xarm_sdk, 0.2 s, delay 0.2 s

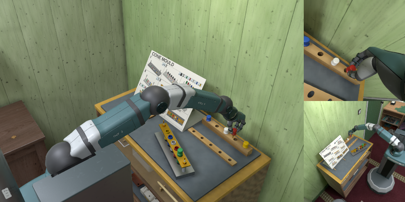R -11 -760 971, 0 0 -100, -11 -99 0, 16, tips 15 33 124, 24 64 125, 7 64 125. Base. Camera -603 150 1918, 64 -47 -60, -60 -80 -1
arm.set_servo_cartesian([-11.2, -759.7, 971.5, 179.8, -0.1, -6.6])
arm.set_gripper_position(143)
arm.move_thumb(15.3, 32.7, 124.1)
arm.move_index(24.5, 63.7, 125.1)
arm.move_middle(6.8, 63.9, 124.7)
base.move(0.0, 0.0, 0.0)

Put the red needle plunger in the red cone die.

arm.set_servo_cartesian([20.5, -667.9, 996.4, 180.2, -0.1, -4.9])
arm.set_gripper_position(12)
arm.move_thumb(16.4, 49.8, 118.8)
arm.move_index(23.0, 55.5, 122.5)
arm.move_middle(6.4, 56.2, 121.7)
base.move(-0.1, 0.0, 0.0)
